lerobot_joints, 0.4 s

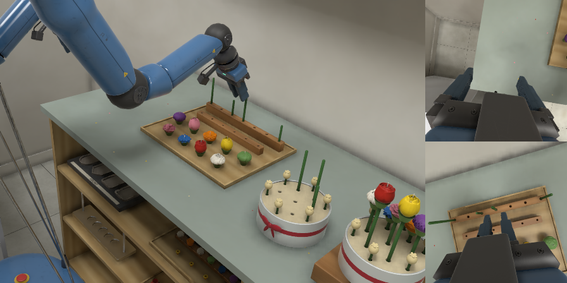R joints -4 26 81 -5 -78 10, 696 -190 143, 49 -5 -87, -10 -100 0, 22. L joints 4 -12 141 0 -105 -6, 400 238 193, 41 3 -91, -2 -100 -4, 94. Torso joints 705. Base. Camera -297 -1005 739, 63 58 -52, 71 -70 8
{"right_j1.pos": -4.1, "right_j2.pos": 26.1, "right_j3.pos": 81.0, "right_j4.pos": -5.1, "right_j5.pos": -77.7, "right_j6.pos": 9.6, "right_grip.pos": 23, "left_j1.pos": 3.8, "left_j2.pos": -12.2, "left_j3.pos": 141.3, "left_j4.pos": -0.2, "left_j5.pos": -105.0, "left_j6.pos": -5.6, "left_grip.pos": 100, "t1.pos": 704.6, "forward.pos": 0.0, "left.pos": 0.0, "turn_left.pos": 0.0}

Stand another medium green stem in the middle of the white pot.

{"right_j1.pos": -4.3, "right_j2.pos": 26.4, "right_j3.pos": 80.5, "right_j4.pos": -4.9, "right_j5.pos": -77.3, "right_j6.pos": 9.7, "right_grip.pos": 23, "left_j1.pos": 3.9, "left_j2.pos": -12.2, "left_j3.pos": 141.2, "left_j4.pos": -0.2, "left_j5.pos": -105.0, "left_j6.pos": -5.6, "left_grip.pos": 100, "t1.pos": 704.6, "forward.pos": -0.1, "left.pos": -0.2, "turn_left.pos": 0.0}
